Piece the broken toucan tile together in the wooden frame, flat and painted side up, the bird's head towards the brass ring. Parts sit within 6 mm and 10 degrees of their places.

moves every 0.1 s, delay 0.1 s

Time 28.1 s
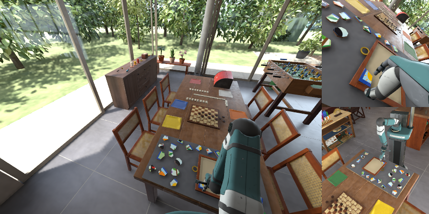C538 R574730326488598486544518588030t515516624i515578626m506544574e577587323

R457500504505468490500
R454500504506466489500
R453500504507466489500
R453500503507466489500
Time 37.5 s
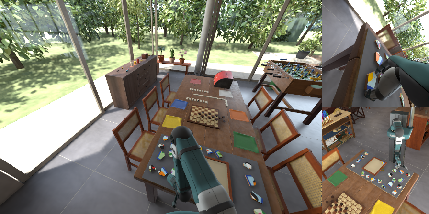C538 R524741335523595520440498580034t513513624i515580626m506544569e524607332

R500499503491530521500t504512499m500500497
R501500502494526518500
R501500501497521514500t502508499i500492499
R501500500499512508500t499503500i500497500m500500501
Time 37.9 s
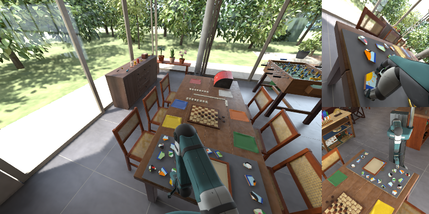C538 R523741336498600501478498598033t515514624i515580626m506544566e528605332

Rt498498500i500501500m500500502
Rt499496500i501503500
R500500500500500500500t499495500i500505500
Rt500494500i500506500m500500503
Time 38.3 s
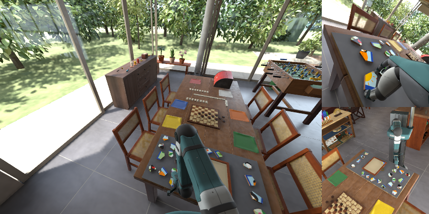C538 R523741335491600501489498599036t514512624i515581626m506544567e529605333

Rt501496500m500500505
Rm500500505
Rm500500504
R500499500
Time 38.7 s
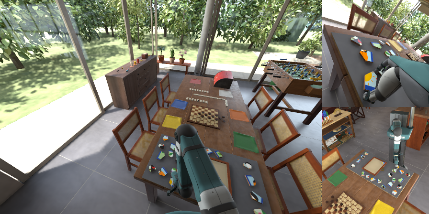C538 R523741336491600501489498599044t514507624i515587626m506543572e528605333

R500496500
R500489500
R501483500
R502481499500501500500
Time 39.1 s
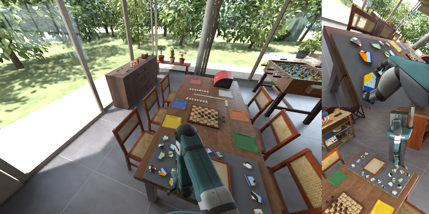C538 R523739336491600501489498599044t515506624i515587626m506543574e529603332

R502482499
R501489500
hold
hold
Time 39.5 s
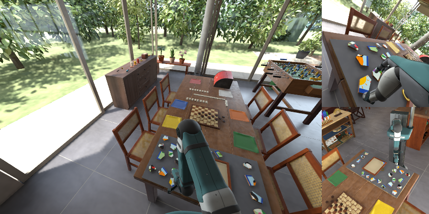C538 R523732335491600501490498599044t515506624i515587626m506543574e530596330

R497509501500498499500
R495518500500497499500
R497520500500498499500
R499515500
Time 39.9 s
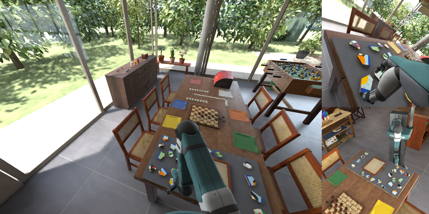C538 R522736336492600501487498599044t515506624i515587626m506543574e528599331

R500510500t500505500i500496500
R500507500
Ri500496500
R500501500t501504500i500496500
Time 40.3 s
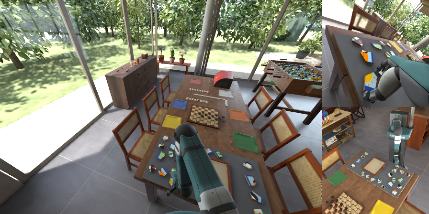C538 R522741336492600501487498599040t515509624i515584626m506543574e528605332

Rt500504500i500495500
Ri500495500
Rt500501500i500498500
Rt501506500i501495500m500500498
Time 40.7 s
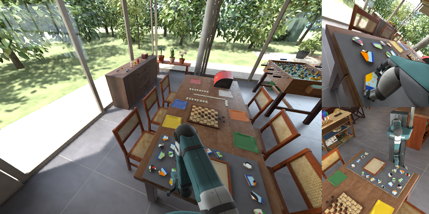C538 R522741336492600501487498599036t515512624i515581626m506543574e528605332

Rt501510499i501491499m500500497
R500498500t501510499i501490499m500500497
R500490500500501501500t501511499i501489499m500500497
R502481499500502501500t501511499i501489499m500500497
R510475498499504501500m500500497
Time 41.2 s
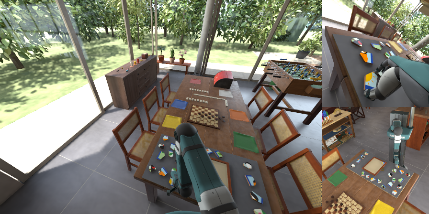C538 R522738335491600501488498599034t515513624i516580626m506544570e528603332

R520475498499507500500m500500497
R535483496498512500500
R547493494498516500500m500500497
R553499494497519500500
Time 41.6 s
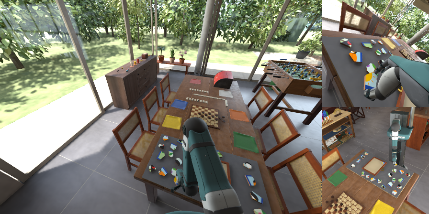C538 R533730334491600500501500600034t515513624i516580626m506544566e536594331

R554500494497519500500
R554500493498519500500m500501498
R554500493498519500500
R554500493498519501500
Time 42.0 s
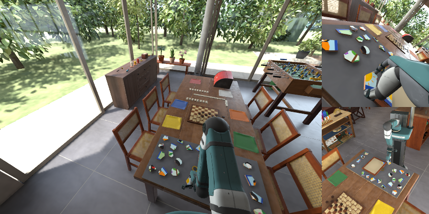C538 R554730331490599499528504596034t515513624i516580626m506544564e557593331

R555500493498519501500
R552500493498518501500
R547501494498515501500
R538508495498512500500
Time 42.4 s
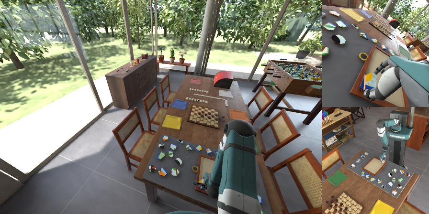C538 R575730329487599499553507585034t515513624i516580626m506545563e577591325

R527514496499508500500
R515511497499504500500
hold
hold
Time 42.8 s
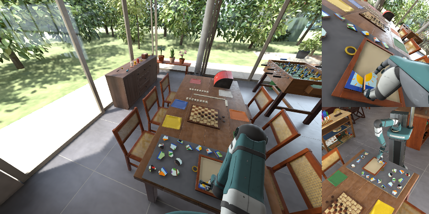C538 R584734328487599499561509579034t515513624i516580626m506545563e586594321

hold
R502503499501501500500
R502506499501502500500
R501508500
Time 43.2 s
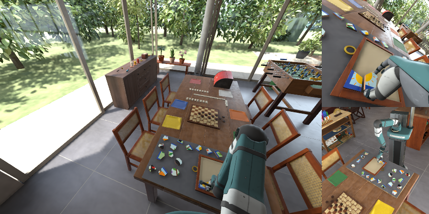C538 R585735328487599499562509578034t515513624i516580626m506545563e587594321

R501508500500501500500t500509499i500492499
R500507500t500503500i500497500
R500504500t500499500i500501500
R500501500500500500500t500497500i500503500
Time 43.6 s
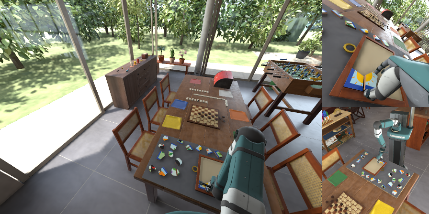C538 R585738328486599500563509577035t515513624i515580626m506545563e588598322

Rt500495500i500505500
Rt500494500i500506500m500499505
R501499499499501501500t500496500m500498507
R503497495495504504500i500502500m500499507
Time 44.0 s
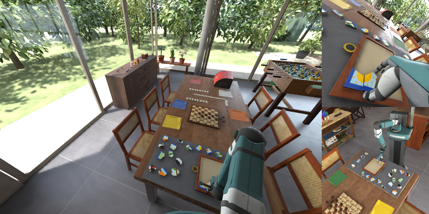C538 R585738328486599500563509577043t515507624i515586626m506544566e588598322

R506496492491507508500m500500506
R503497493493505506500m500501504
R498498496
R495499497m500500501
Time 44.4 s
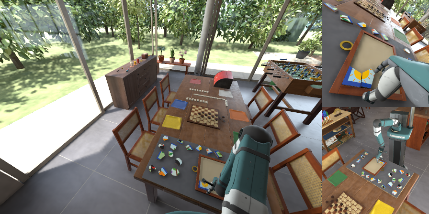C538 R586737325478597492567520572045t515506624i515587626m506543573e589594319

R496500498500499500500m500500501
R497500498
hold
hold
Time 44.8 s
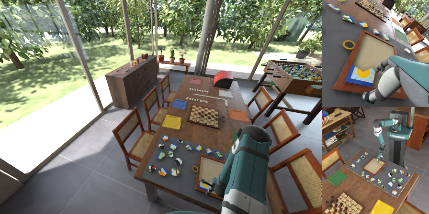C538 R585737324479597492566521572045t515506624i515588626m506544574e589594320

R500500500
R500499500i500498500
R502491501
R504483503t500505500i500501500
R505484514501494497500t500504500i500497500
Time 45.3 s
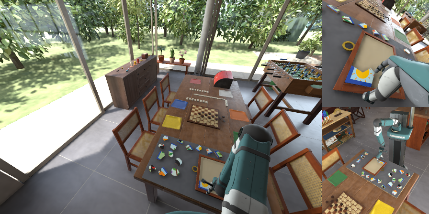C538 R585734324479597492566521572044t515506624i515587626m506544574e589592319

R507490526501487494500t500507500i500493500m500500497
R510495543502479489500t500502500i500497500m500500501
R512498554502474486500t500502500i500499500m500500501
R512500559502473484500t500499500i500500499
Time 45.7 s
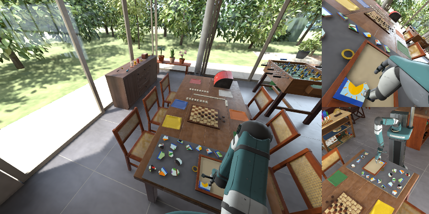C538 R589730338492599491550512586037t515512624i515583626m506543574e585587319

R512500560503473483500i500499500
R512500560503474482500
R512500560503475482500
R512500560503476481500
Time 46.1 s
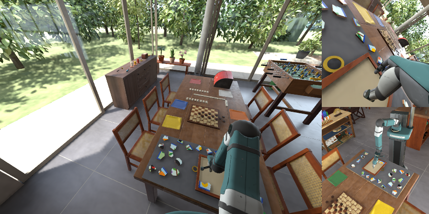C538 R596731363520598496515501599037t515511624i515583626m506544574e580590323

R512501558503478481500
R511501554504480481500
R510502549503482482500
R508505539503486486500
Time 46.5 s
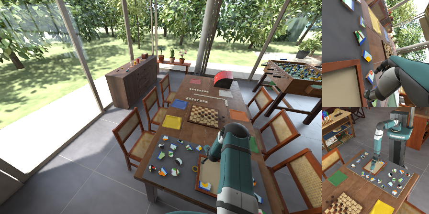C538 R602731387545589510483498599037t515511624i515583626m506544574e577598327

R505507527502491490500
R503505513501495495500
R501502504
hold
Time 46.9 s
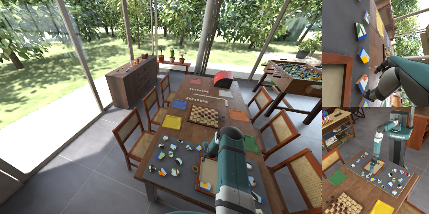C538 R605732397554582517471499596037t515511624i515583626m506544574e576606330

R499500500
R501502500
R507509502501501500500
R512517504501502500500
R509519503500501500500
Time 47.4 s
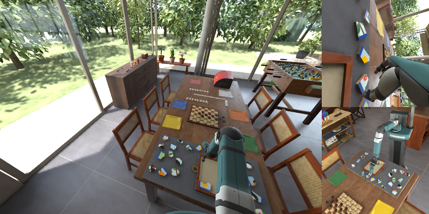C538 R606734398554582517472498596037t515511624i515583626m506544574e577608330

R503516501
R499510500t500504500i500496500m500500499
R499506500m499500500
R500504500t500504500i500495500m500500501
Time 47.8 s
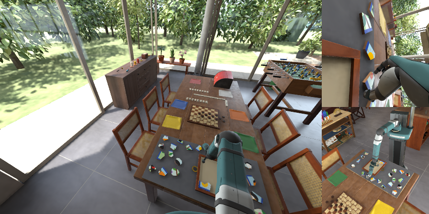C538 R608741399555582517473498596036t515512624i515582626m506544574e578615331

Rt500504500i500495500m500500501
Rt500504500i500495500
Rt500504500i500495500
Rt500499500i500499500
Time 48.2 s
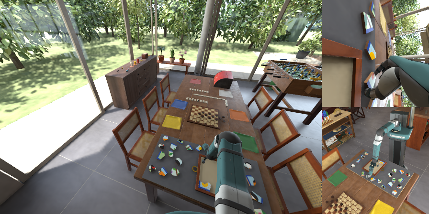C538 R608741399555582517473498596029t515515624i515576626m506544575e578616331

Rt500504499i500496499m500500499
Rt501508499i501492498m500500497
R500500500500501501500t501511499i501490498
R501499501499506507500t501511499m500500497
R502498502497512514500t502512499i501490499m500500497
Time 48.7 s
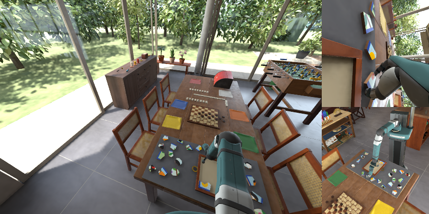C538 R608742399554582516473498596028t515516624i516573625m506544572e578616331

R503498502497519521500m500500497
R504498501499525524500m500500497
R504499501501528525500
R504499501503529524500m500500497
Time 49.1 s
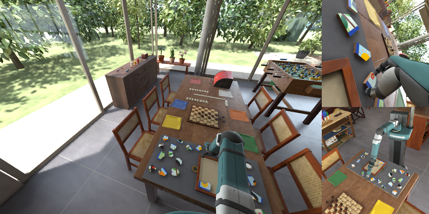C538 R608741399532595503499498600027t514517624i516574626m506544569e579614330

R504500500505529522500
R504500499507529520500m500500497
R503500498508525517500
R502499498506517511500m500501498
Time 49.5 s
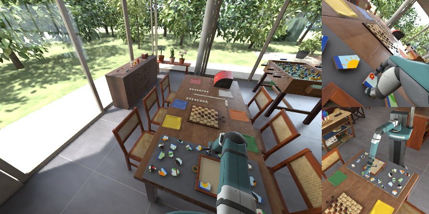C538 R609741399500600502541498591027t515517624i516574626m506544565e582614329

R499491501499494495500
R496481501492473482500t501508499i500490498m500501499
R495474492492476484500t501505499i500494499
R495473480495489493500t500504499i500495499m500500501
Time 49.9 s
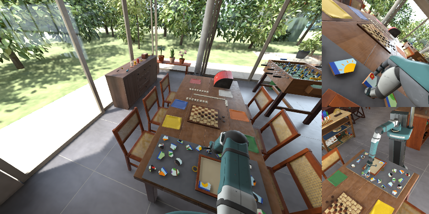C538 R608738399503600502537497593027t515517625i515574626m506545563e581610328

R492482465497497498500t501506499i501494499m500499502
R489493454497499499500t501507499i501493499
R488499449497500499500t500509499i501492499m501500500
R489500448497500499500t500510499i501491499m500501499
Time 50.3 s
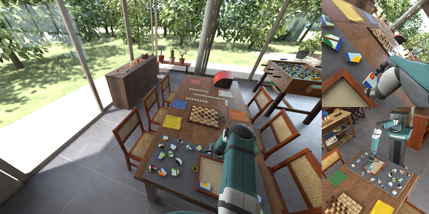C538 R605730385511599497527500596028t516516624i515574625m506544565e581597325

R489500448497500500500t500511499i501490498m500501498
R489501448496500500500i501489498
R489501448496500500500
R489500448497500499500
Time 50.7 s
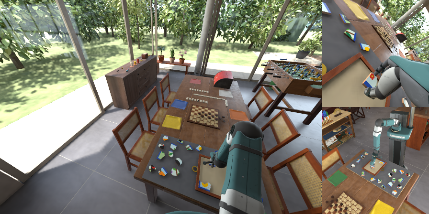C538 R601730363512599493527504596028t516517624i515573625m506545563e582590322

R489500448497501499500
R489501448497501500500
R490501451497501500500
R491502456497501500500
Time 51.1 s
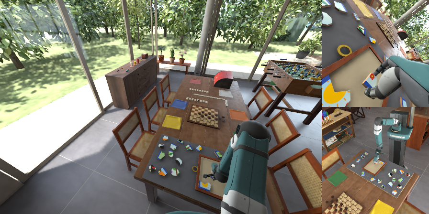C538 R596730341513599489528507596028t516517624i515573625m506545563e585587319

R493508465497501500500
R496514475498501500500
R498511487
R500504496
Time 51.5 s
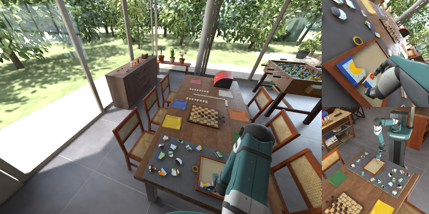C538 R592733326513598486530510595028t516517624i515573625m506545563e589591319

hold
hold
hold
hold
R500503501500501501500
